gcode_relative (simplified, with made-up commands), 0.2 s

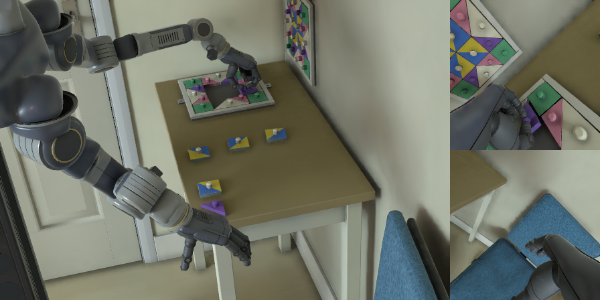R 342 -318 92, 0 0 -100, 100 0 0, 96, tips 15 -12 123, 21 106 124, 4 106 125, -13 107 122, -28 104 102. L 598 486 22, 4 0 -100, -99 15 -4, 0, tips 18 -34 107, 19 -55 108, 7 -43 73, -10 -41 64, -22 -39 58. Base. Camera 226 -1346 1001, 13 83 -54, 97 -21 -9

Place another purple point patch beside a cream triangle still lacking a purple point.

T2 G91 G1 X6.0 Y-1.1 Z-3.4 A0.0 B0.0 C0.0 S0.1
T2 M100 (ring) 0.1 1.0 0.9
